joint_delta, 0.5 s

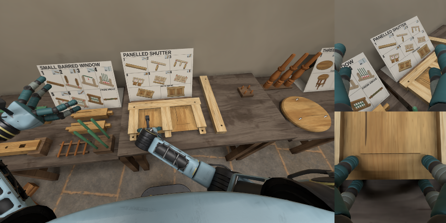R joints 10 -4 -54 86 -21 -76 146, 435 56 28, 54 0 -84, 0 -100 0, 81, tips 19 -49 131, 19 49 131, -19 50 131, -19 -49 131. L joints -11 12 43 129 -87 74 -154, 435 317 361, 80 -60 -7, -60 -76 -25, 112, tips 19 66 131, 19 -66 131, -19 -66 131, -19 66 131. Torso joints 788. Base. Camera 121 -5 677, 56 -6 -83, -10 -100 0

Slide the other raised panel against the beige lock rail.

R487506501592497428469498t500503500i500497500m500497500r500503501 L499499501501501500500500 B500500500
